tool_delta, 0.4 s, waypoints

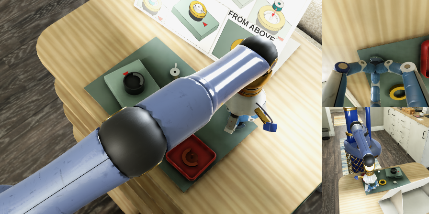R 173 912 478, 0 100 -1, -100 0 1, 1, tips 0 -9 132, 8 5 132, -6 4 132. Base. Camera 933, 0 87 49, 100 0 0

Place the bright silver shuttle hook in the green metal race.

R484544468500500504499t500505497i494496495m505497496
